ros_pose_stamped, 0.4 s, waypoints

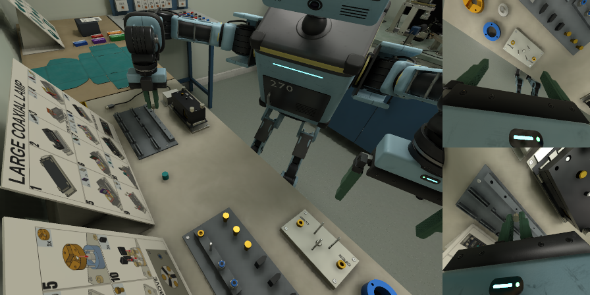R 486 -377 922, 1 -1 -100, -63 77 -1, 13. L 617 273 1049, 0 0 -100, 0 -100 0, 110. Base. Camera 912 133 1349, -63 -34 -70, -52 85 6
right_pose: {position: {x: 0.4862, y: -0.3771, z: 0.9219}, orientation: {x: -0.337, y: 0.942, z: -0.003, w: 0.002}}
right_gripper: {position: 0.0134}
left_pose: {position: {x: 0.6175, y: 0.2733, z: 1.0487}, orientation: {x: -1.000, y: -0.001, z: -0.001, w: 0.002}}
left_gripper: {position: 0.1100}
base: {forward: 0.0000, left: 0.0000, turn_left: 0.000}

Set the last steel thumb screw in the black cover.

right_pose: {position: {x: 0.4724, y: -0.3739, z: 0.9769}, orientation: {x: -0.514, y: 0.858, z: -0.006, w: -0.002}}
right_gripper: {position: 0.0004}
left_pose: {position: {x: 0.6175, y: 0.2739, z: 1.0482}, orientation: {x: -1.000, y: -0.001, z: 0.000, w: 0.000}}
base: {forward: 0.0002, left: 0.0002, turn_left: 0.000}
